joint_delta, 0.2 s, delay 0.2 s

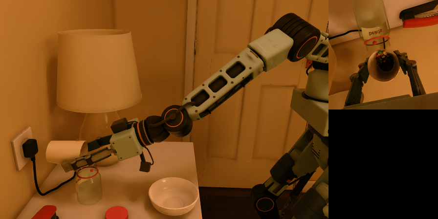R joints -48 72 -28 63 -96 20 -41, 815 348 926, 92 -1 -39, 1 100 0, 66. Torso joints 366. Camera 566 958 1296, 3 -93 -35, -100 -4 1

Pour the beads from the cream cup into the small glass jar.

R481517478509444531585490
